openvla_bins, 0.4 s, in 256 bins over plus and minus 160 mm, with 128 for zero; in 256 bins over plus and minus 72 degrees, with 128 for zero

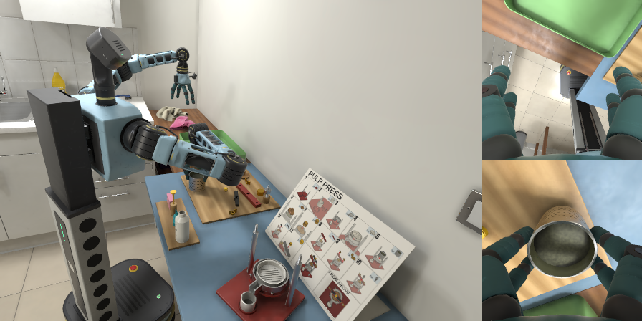R -199 72 1243, -9 89 44, -99 -12 3, 61, tips 19 -38 130, 19 39 131, -19 39 131, -19 -38 131. L -308 -326 1431, -10 89 44, 75 36 -56, 112, tips 19 66 131, 19 -66 131, -19 -66 131, -19 66 131. Base. Camera 1508, 10 -89 -45

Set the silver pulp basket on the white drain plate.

153 111 95 127 133 131 105 128 128 128 128 128 128 128 128 128 128 128 128 128 128 128 128 128 128 255 128 128 128 128 128 128 128 128 128 128 128 128 128 128 128
